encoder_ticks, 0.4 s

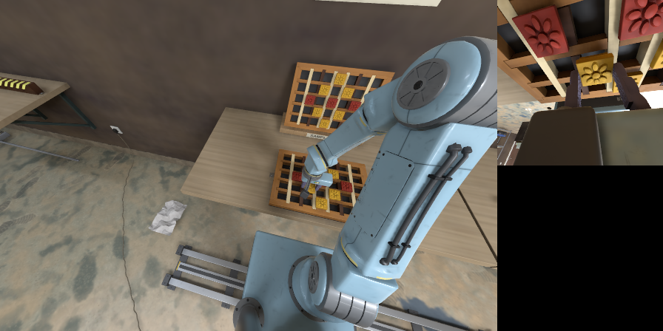R joints 4 25 16 138 -27 22 25, 391 57 56, 0 0 -100, 0 -100 0, 43. Torso joints 528. Base. Camera 11 202 656, 57 14 -81, 24 -97 0
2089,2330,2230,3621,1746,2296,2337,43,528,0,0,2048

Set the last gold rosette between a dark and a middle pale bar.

2086,2338,2224,3618,1745,2295,2341,33,528,0,0,2048
